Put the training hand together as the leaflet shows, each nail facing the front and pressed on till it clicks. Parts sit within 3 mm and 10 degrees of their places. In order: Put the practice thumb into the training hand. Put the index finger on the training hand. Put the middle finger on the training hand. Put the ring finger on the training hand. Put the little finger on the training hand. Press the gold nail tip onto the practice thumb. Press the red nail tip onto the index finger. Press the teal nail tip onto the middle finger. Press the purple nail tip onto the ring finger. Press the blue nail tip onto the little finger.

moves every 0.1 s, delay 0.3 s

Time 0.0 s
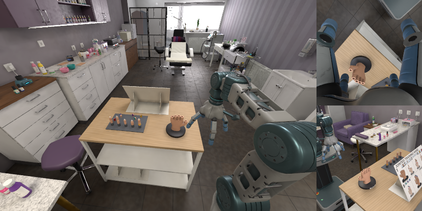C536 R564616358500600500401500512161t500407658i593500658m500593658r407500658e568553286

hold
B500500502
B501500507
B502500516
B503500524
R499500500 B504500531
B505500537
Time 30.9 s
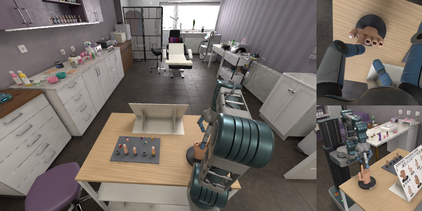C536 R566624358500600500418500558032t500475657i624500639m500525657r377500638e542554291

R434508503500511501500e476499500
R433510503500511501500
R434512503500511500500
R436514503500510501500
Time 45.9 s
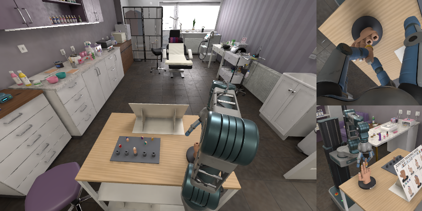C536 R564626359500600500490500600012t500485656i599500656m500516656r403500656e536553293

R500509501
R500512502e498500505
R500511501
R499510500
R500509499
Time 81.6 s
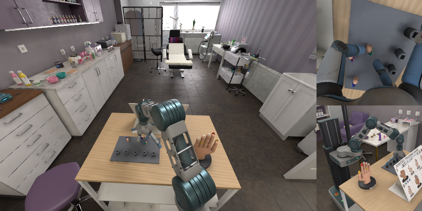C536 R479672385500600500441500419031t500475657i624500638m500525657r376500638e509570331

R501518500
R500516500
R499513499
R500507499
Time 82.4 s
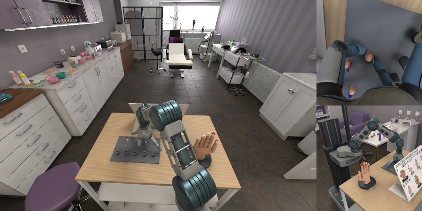C536 R479682385500600500443500418031t500475657i624500638m500525657r376500638e507574334

Rt500511500m500489501
Rt500505500m500491500
Rt500504498m500494497
Rt500516490i497500503m500477485r503500502
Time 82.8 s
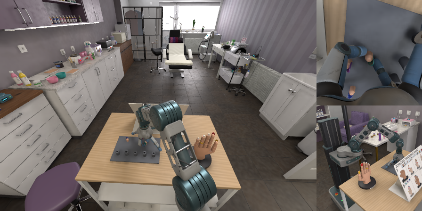C536 R479682385500600500443500418018t500482658i624500638m500519657r376500638e507574334

R500499500t500525483i494500505m500465473r506500505
R502491500500501500500t500526482i493500506m500462470r507500506
R505481499500504500500t500526482i493500505m500461469r507500505
R517468496500514500500i493500505r507500505
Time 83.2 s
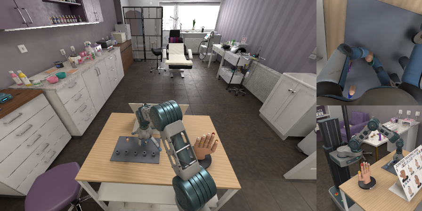C536 R479682385500600500443500418013t500485657i622500639m500517657r378500640e507574334

R530459492500525500500t500523485i493500505m500463472r507500505
R542454488500534500500t500524484i493500505m500462470r507500505
R549455486499539500500t500525483i493500505m500461468r507500505
R552457485499543500500i493500504r507500504e528479466
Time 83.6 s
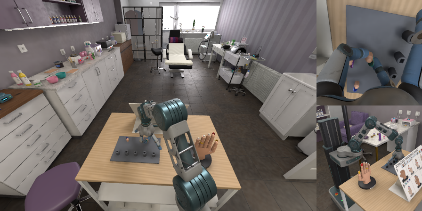C536 R484672384500600500432500427012t500486656i614500646m500516657r386500646e511570330

R554459485499545500500i493500504r507500504e524483465
R554461484499545499500i492500504r507500504
R556462485499546499500i493500504r507500504
R557463485499547500500
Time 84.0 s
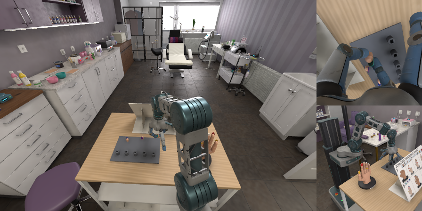C536 R504653378499600501403499477011t500486656i606500651m500516657r394500652e523559317

R558464484498547500500
R559466484498548500500
R559467484499548500500
R559468483499549499500
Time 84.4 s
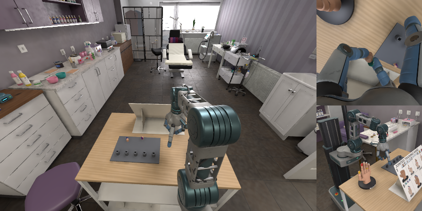C536 R527637371499600501410499543011t500486656i599500655m500516657r401500656e532554302

R559471483499549499500
R553477485499544500500
R545484488499537500500
R532493492499526500500
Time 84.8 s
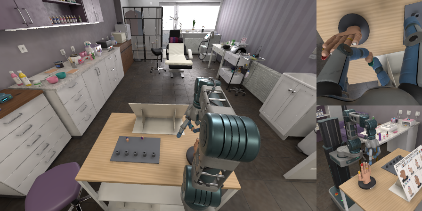C536 R552623363500600501460499592011t500486656i598500656m500516657r402500656e537553293

R519501495499516500500
R509502498500508499500
R503501499t500523485i499500500m500463471r501500500
R500500500t500518490i497500501m500469479r502500501
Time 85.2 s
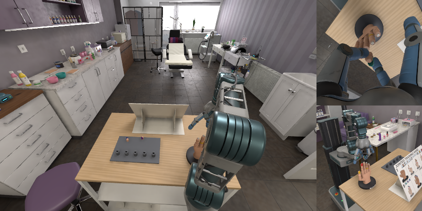C536 R569618358499600500507500600011t500486656i598500656m500516657r402500656e539553292

Rt500513493i495500502m500477485r504500501
R500501501t500510495i497500501m500480488
R499506500500501500500i499500500r501500500
R499512500500503500500i502500499r498500499
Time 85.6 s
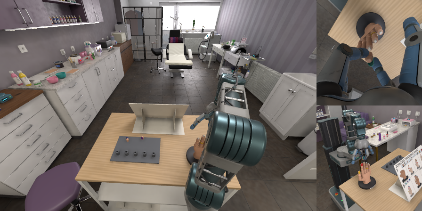C536 R570618358500600500511500599012t500485656i596500656m500516657r403500656e540553292

R499513500
R500512501
R500510500
R500508500
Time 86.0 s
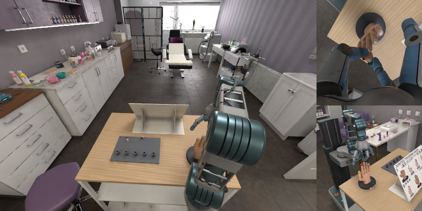C536 R570621358500600500514500599013t500485657i595500657m500516657r405500657e540553293

R500507500
R500508500t500513494i501500500m500478487r499500500
R500509500t500516491m500475483
R500509500t500519489m500471480
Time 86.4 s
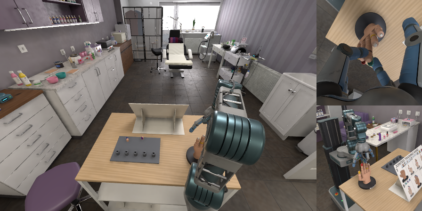C536 R570625358500600500514500599013t500485657i596500656m500516656r404500656e540553293

R500508500t500522487m500468477
R500506500t500524485m500465473
Rt500526483m500462469
hold
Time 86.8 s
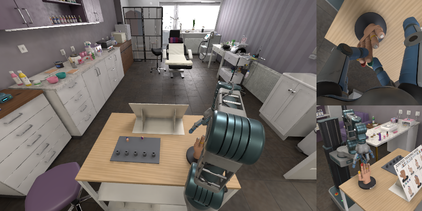C536 R570627358500600500514500599012t500485656i597500656m500516656r403500656e540553293

hold
R501502500t500514493m500479487
R501499500t500500501m500500501
Rt500498500m500502500
R500498501t500496500m500503500
R500492501t500493499i508500496m500506499r492500496
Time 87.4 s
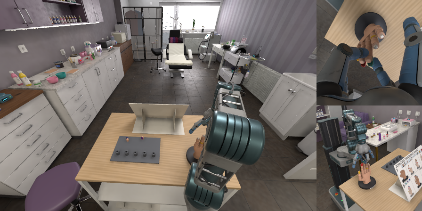C536 R570627358500600500514500599012t500485656i597500656m500516656r403500656e540553293

R497484501500498500500t500491500i515500492m500507500r485500491
R484479505500487500500t500494501i517500490m500505501r479500487
R468480512500474500500i514500490r484500489
R453493518499463500500i510500492m500501501r488500491
